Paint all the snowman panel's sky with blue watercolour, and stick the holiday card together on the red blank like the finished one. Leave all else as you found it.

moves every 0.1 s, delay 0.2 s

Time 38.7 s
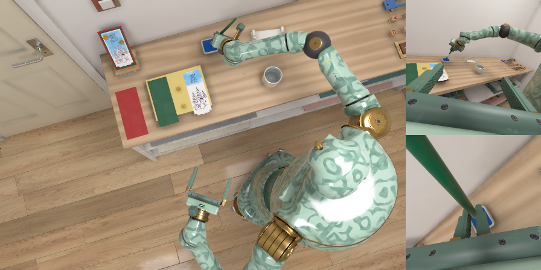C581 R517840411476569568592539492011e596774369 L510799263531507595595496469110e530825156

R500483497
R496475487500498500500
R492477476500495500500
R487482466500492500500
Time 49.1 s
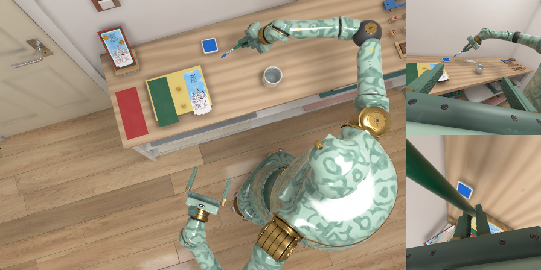C581 R542834399443581513559551438011e643777381 L510799263531507595595496469110e530825156

R538516526478514510500
R539516525477514510500
R538516525477514510500
R536515523477514510500
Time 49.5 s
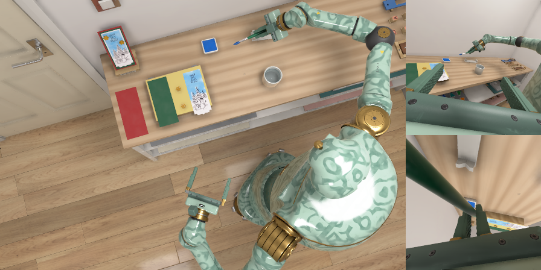C581 R558841412434575500538533413011e657783378 L510799263531507595595496469110e530825156

R528512518481512509500
R519508512487508507500
R509503505493504503500
R502500501
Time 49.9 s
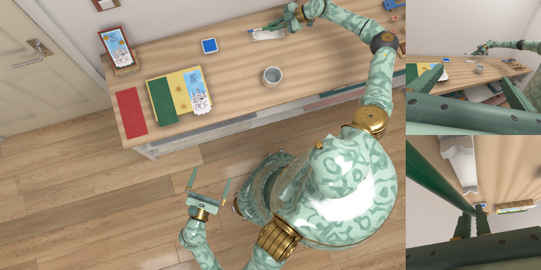C581 R574847422423564492516506401011e661788376 L510799263531507595595496469110e530825156

hold
R500500499
hold
hold
